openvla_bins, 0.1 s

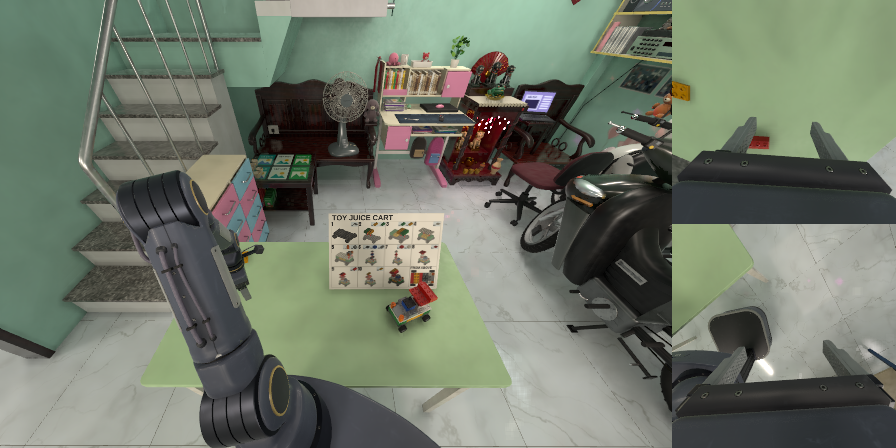R 504 385 308, 0 73 68, 87 34 -36, 110. L -319 220 785, 0 74 67, 48 59 -65, 78. Base. Camera 1506, 0 -74 -68

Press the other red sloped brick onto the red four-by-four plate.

128 128 128 128 128 128 255 107 131 134 129 127 126 180 128 128 128
